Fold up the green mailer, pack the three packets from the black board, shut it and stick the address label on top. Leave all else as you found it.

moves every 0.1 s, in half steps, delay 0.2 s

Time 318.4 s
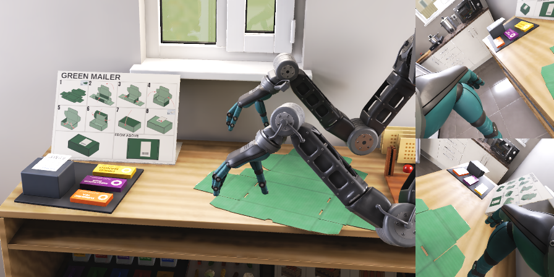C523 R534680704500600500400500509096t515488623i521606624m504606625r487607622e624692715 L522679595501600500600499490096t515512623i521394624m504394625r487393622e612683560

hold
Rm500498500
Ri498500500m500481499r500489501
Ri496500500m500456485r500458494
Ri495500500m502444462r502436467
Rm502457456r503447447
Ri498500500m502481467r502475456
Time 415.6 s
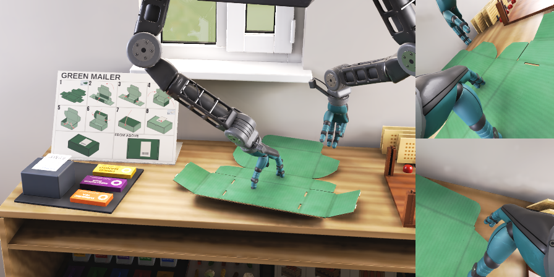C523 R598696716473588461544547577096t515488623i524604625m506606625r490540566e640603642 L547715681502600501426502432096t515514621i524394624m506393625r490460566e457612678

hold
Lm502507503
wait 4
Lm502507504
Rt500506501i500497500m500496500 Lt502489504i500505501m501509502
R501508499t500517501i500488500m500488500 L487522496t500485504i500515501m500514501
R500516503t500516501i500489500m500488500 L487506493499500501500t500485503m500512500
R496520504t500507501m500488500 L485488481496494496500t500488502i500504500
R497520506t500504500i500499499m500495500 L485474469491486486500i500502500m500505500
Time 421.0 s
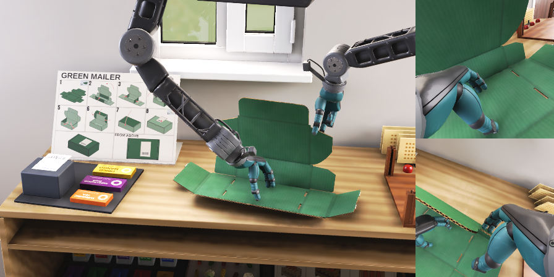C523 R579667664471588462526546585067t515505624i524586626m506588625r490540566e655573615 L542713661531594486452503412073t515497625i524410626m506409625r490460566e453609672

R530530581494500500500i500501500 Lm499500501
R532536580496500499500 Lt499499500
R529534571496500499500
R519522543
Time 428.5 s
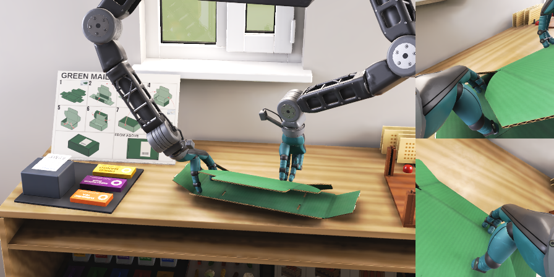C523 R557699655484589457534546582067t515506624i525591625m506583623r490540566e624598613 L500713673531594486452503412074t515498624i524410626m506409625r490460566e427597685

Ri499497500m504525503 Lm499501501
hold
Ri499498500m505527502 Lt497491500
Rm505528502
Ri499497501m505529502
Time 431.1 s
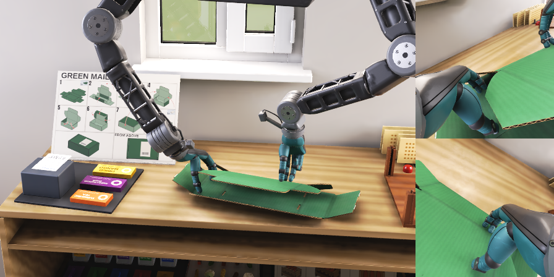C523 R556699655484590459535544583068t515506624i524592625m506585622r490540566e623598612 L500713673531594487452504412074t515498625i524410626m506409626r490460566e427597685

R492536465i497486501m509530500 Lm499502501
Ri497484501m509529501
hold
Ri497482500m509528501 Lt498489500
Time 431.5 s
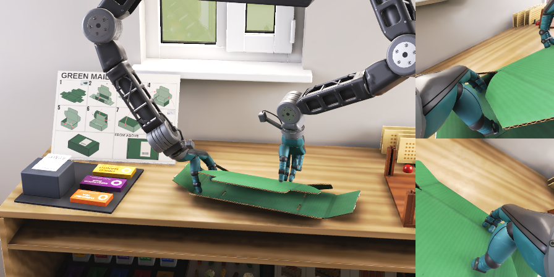C523 R556699654484590461535543583069t515505624i524593625m506586622r490540566e623598612 L500713673531594487452504412074t515498624i524410626m506409626r490460566e427597685

hold
Ri496481500m509527501
Ri496480500m509527502
Ri496479500 Lt497488501m498503502
R492534468m509526502
R495522476476496510500i496478499
R501510487471496513500i496478499e518512528
R504498498471496513500i497477499m509526502e523512531
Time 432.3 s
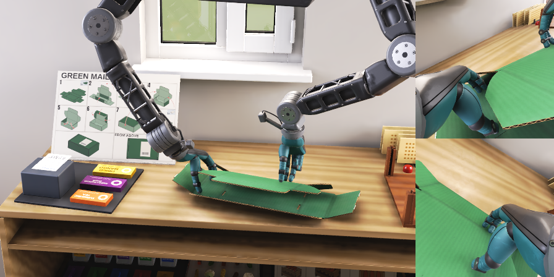C523 R556699655484591461535543583068t515505624i524592625m506584622r490540566e623598612 L500713673531594486452503412073t515498624i524410626m506409625r490460566e427597685

R507490510472498512500i498479499
R513478524471500513500m497496500 Lm498504501
R522466532469500515500i500503500m492482500 Lm497505501
R539456515476498513500i501508501m492481500 Lt498491500
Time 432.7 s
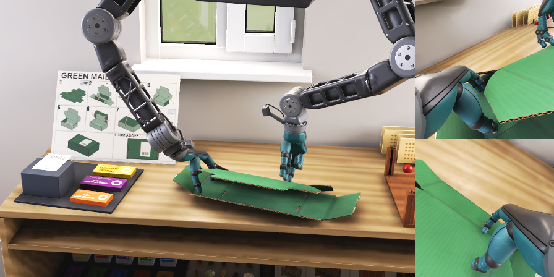C523 R557697655479582447532557576070t515505624i521571625m515609625r490540566e627600616 L500713673531594486451503413072t514496625i524410626m507407626r490460566e426597685

R555448489488498513500i502514501m496488500 Lt499491500m497506501
R560442466503500511500i503514501
R556436456519502507500i502511500 Lm497507500
R547432454531502499500
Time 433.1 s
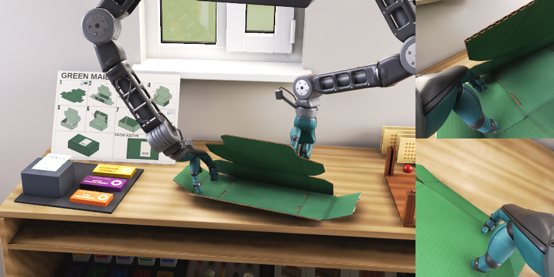C523 R564687658472571435525571566063t515505624i521577625m507590625r490540566e636596619 L500713673531594486451503413072t514496625i524410626m507407626r490460566e427597685

R542430465538504495500 Lt499491500m496507500
R534440488539504493500
R533456512537504493500
R529476525528504494500 Lm497508501
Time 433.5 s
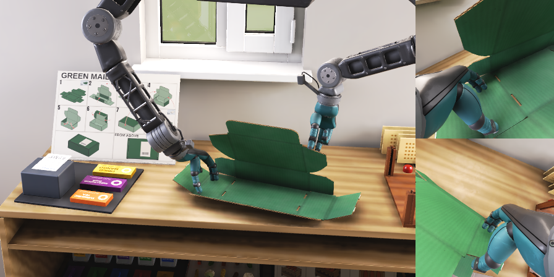C523 R574674650470580448525559577068t515506624i523588625m506588625r490540566e652574612 L500713673531594485451503413073t514497624i524410626m507408625r490460566e427597685

R533492526523504497500 L500522500501498501500
R548504516523504499500
R568512501527504501500e539456532
R573524478533504501500e535464533 Lt500491501
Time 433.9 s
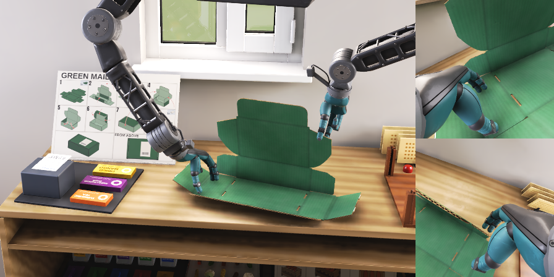C523 R581666654473591470529538588068t515505624i523588625m506588625r490540566e658564612 L500713673531594485451503413073t514497624i524410626m507408625r490460566e427597685

R567538456540502496500e510488510 Lm497509501
R528560427542500482500e459536459
R481574410542498471500 Lt501490501
R431562407532504472500 Lm497508501
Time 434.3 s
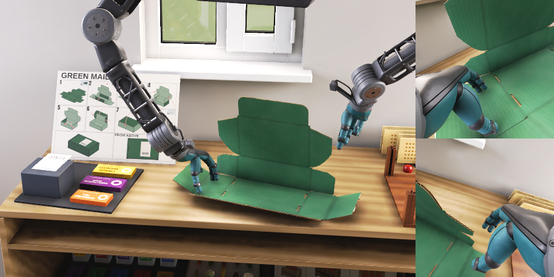C523 R595670653473596491532517593068t515505624i523588625m506588625r490540566e664557617 L500713673531594486451503413073t514497624i524410626m506408625r490460566e427597685

R403544419522512477500 L497520500
R388536432516514480500 L499504501
R380532444514512483500 L502488507
R375530461511506483500 L512488539501500499500t501499500
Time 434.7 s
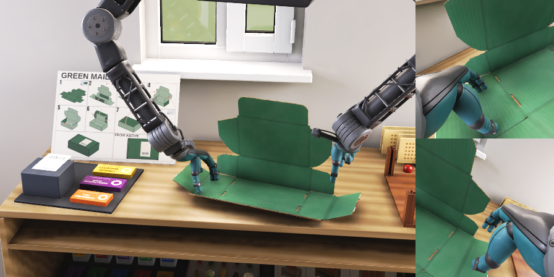C523 R586685633493598520535484592068t515505624i523588625m506588625r490540566e640574600 L500713673531594486451503413073t514497625i524410626m506409625r490460566e427597685

R372532475507502484500 L524498570503502497500t500507500m501497500
R381536489505500486500 L520512558504502498500t500508499m503493499
R388540493505500489500 L506518517t500507499
R414540498503500491500 L500518497
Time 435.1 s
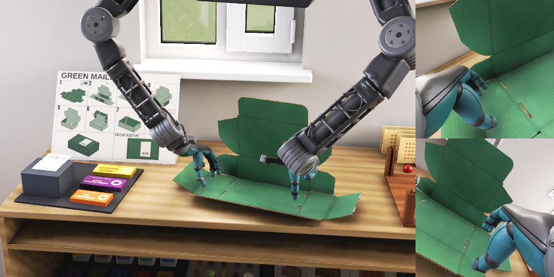C523 R559691624507595529537470588068t515505624i523588625m506588625r490540566e609587596 L503712681531594487450504413063t515490625i524410626m503416626r490460566e425597688

R446540510 L499518499
R471542511 L503520497t498503500m500499500
R472542509 L501522496
R471540511 L501526493t496503501m500498501
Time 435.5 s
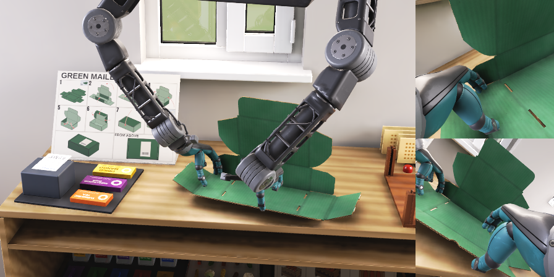C523 R541698625513594533535465587068t515505624i523588625m506588625r490540566e583596605 L503713684531594487450504413070t517495624i524410626m506410625r490460566e426597689

R480530509
L501526493t495503501
Lt494503500m499497502
Lm499496502
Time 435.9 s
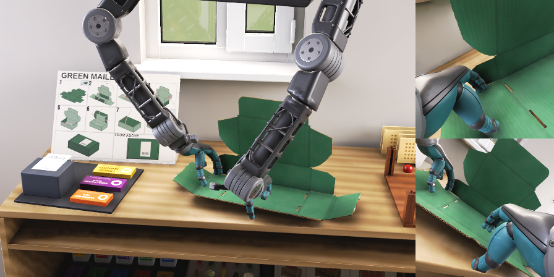C523 R534707628513594533535465587068t515505624i523588625m506588625r490540566e568601618 L503713684531594485450503414071t518496625i524410626m507411624r490460566e426597689

Lt493503499
Lt492503499m499495502
Lm499494502
R503500494 Lt491503499
